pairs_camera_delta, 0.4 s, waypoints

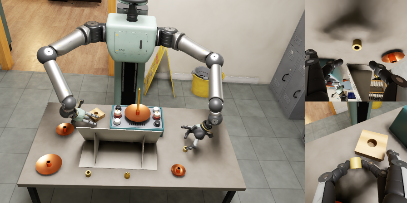R -427 94 1700, 16 18 97, 94 28 -20, 20, tips 0 -21 145, 23 81 144, 0 17 146, -23 88 141. L 195 236 1563, -58 63 52, 4 66 -75, 62, tips 0 41 139, 23 -98 133, 0 -39 141, -23 -102 129. Base. Camera 1245, 9 -76 -65

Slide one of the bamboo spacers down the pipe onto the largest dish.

R: position x=+58 y=-45 z=-42 rotation rx=+6.6 ry=-7.0 rz=-20.5 grip=-15 thumb thumb_x=+0 thumb_y=+5 thumb_z=-2 index index_x=+0 index_y=-3 index_z=+1 middle middle_x=+0 middle_y=-9 middle_z=-3 ring ring_x=+0 ring_y=+1 ring_z=-1 | L: position x=+0 y=+0 z=+0 grip=+1 thumb thumb_x=+0 thumb_y=+0 thumb_z=+0 index index_x=+0 index_y=-5 index_z=-5 middle middle_x=+0 middle_y=+0 middle_z=+0 ring ring_x=+0 ring_y=+0 ring_z=+0 | base forward=+0 left=+0 turn_left=+0.0
